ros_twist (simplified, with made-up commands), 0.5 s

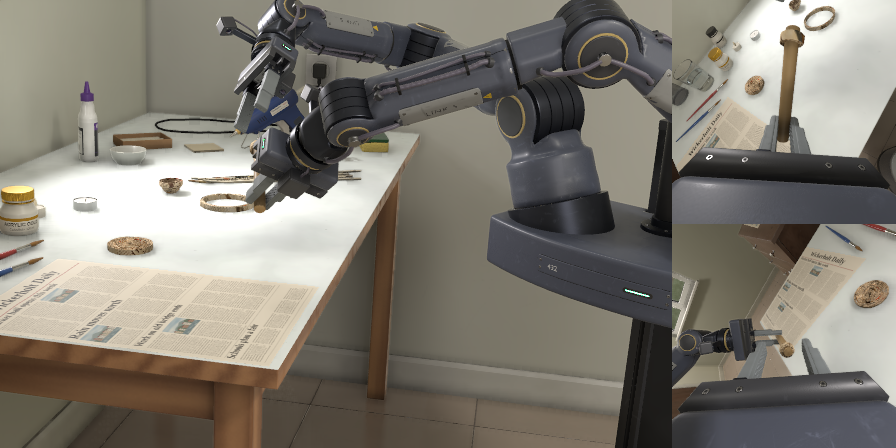R 428 -478 218, 68 46 -56, 0 -77 -64, 50. L 500 -370 119, -1 -75 -66, -83 37 -41, 15. Camera 1366 626 463, -69 -67 -28, -71 71 5

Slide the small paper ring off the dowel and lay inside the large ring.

right_twist: {linear: {x: 0.012, y: 0.003, z: -0.018}, angular: {x: 0.26, y: 0.07, z: -0.17}}
right_gripper: {position: 0.050}
left_twist: {linear: {x: -0.019, y: -0.016, z: -0.001}, angular: {x: -0.14, y: 0.30, z: 0.16}}
left_gripper: {position: 0.000}
